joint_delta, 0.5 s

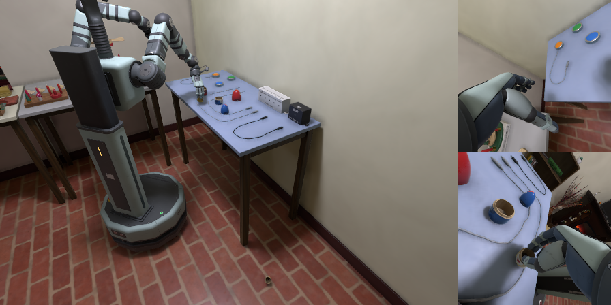R joints 134 -8 -1 104 27 -58 127, 405 -288 810, 0 -1 -100, -80 -60 1, 18, tips 13 23 104, 17 51 104, 3 56 106, -10 50 102. L joints 152 3 54 98 52 -20 4, 504 10 1017, 0 0 -100, -100 0 0, 81, tips 13 10 103, 18 -89 104, 3 -89 105, -11 -90 102. Torso joints 605. Base. Camera -875 -938 1416, 76 29 -59, 33 -94 -3

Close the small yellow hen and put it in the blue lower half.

R500500500500500500500485t501508498i500498499m501495498r500500500 B500500500
